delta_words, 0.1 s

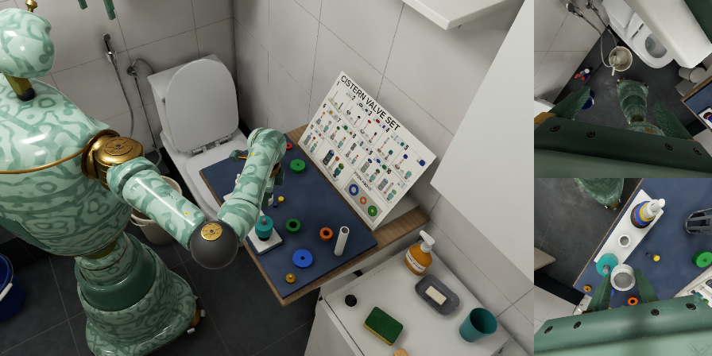R 4 939 665, 0 100 0, 16 0 99, 39. L -528 723 1227, 0 100 0, 87 0 -50, 110. Base. Camera 1115, 1 79 61, 100 -1 0

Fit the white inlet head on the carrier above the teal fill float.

R left 3 down 7 near 33 ccw 13 close 6 L right 0 B500500500
